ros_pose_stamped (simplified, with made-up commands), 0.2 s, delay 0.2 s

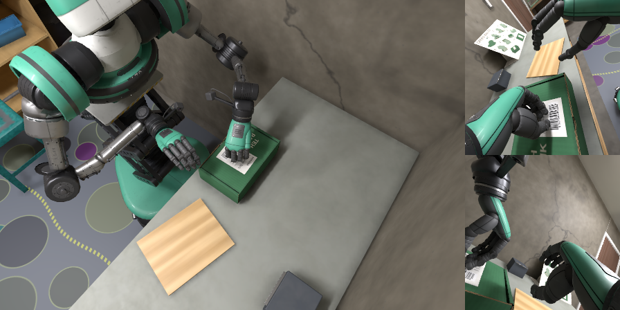R 417 -86 947, 83 -18 -52, 51 -12 85, 50, tips 15 14 125, 21 79 126, 4 80 126, -13 80 121, -27 82 109. L 472 43 889, -1 5 -100, -42 91 5, 8, tips 15 -35 124, 21 -58 125, 4 -58 125, -12 -59 122, -27 -61 109. Base. Camera 754 -344 1755, -28 38 -88, 80 61 1
right_pose: {position: {x: 0.4168, y: -0.0857, z: 0.9467}, orientation: {x: 0.680, y: 0.547, z: 0.309, w: 0.378}}
right_gripper: {position: 0.0500}
right_thumb: {thumb_x: 0.0148, thumb_y: 0.0144, thumb_z: 0.1246}
right_index: {index_x: 0.0212, index_y: 0.0794, index_z: 0.1259}
right_middle: {middle_x: 0.0041, middle_y: 0.0796, middle_z: 0.1259}
right_ring: {ring_x: -0.0125, ring_y: 0.0799, ring_z: 0.1213}
right_little: {little_x: -0.0273, little_y: 0.0816, little_z: 0.1093}
left_pose: {position: {x: 0.4717, y: 0.0435, z: 0.8886}, orientation: {x: 0.215, y: -0.976, z: -0.024, w: 0.001}}
left_gripper: {position: 0.0082}
left_thumb: {thumb_x: 0.0149, thumb_y: -0.0348, thumb_z: 0.1244}
left_index: {index_x: 0.0208, index_y: -0.0581, index_z: 0.1249}
left_middle: {middle_x: 0.0041, middle_y: -0.0581, middle_z: 0.1251}
left_ring: {ring_x: -0.0124, ring_y: -0.0587, ring_z: 0.1218}
left_little: {little_x: -0.0270, little_y: -0.0606, little_z: 0.1090}
base: {forward: 0.0000, left: 0.0000, turn_left: 0.000}

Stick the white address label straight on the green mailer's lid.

right_pose: {position: {x: 0.4179, y: -0.0910, z: 0.9476}, orientation: {x: 0.685, y: 0.543, z: 0.307, w: 0.378}}
right_gripper: {position: 0.0622}
right_thumb: {thumb_x: 0.0148, thumb_y: 0.0078, thumb_z: 0.1245}
right_index: {index_x: 0.0212, index_y: 0.0851, index_z: 0.1259}
right_middle: {middle_x: 0.0041, middle_y: 0.0853, middle_z: 0.1259}
right_ring: {ring_x: -0.0125, ring_y: 0.0856, ring_z: 0.1213}
right_little: {little_x: -0.0273, little_y: 0.0871, little_z: 0.1092}
left_pose: {position: {x: 0.4503, y: 0.0435, z: 0.8959}, orientation: {x: 0.214, y: -0.976, z: -0.025, w: 0.001}}
left_gripper: {position: 0.0086}
left_thumb: {thumb_x: 0.0141, thumb_y: -0.0355, thumb_z: 0.1243}
left_index: {index_x: 0.0208, index_y: -0.0591, index_z: 0.1255}
left_middle: {middle_x: 0.0039, middle_y: -0.0590, middle_z: 0.1250}
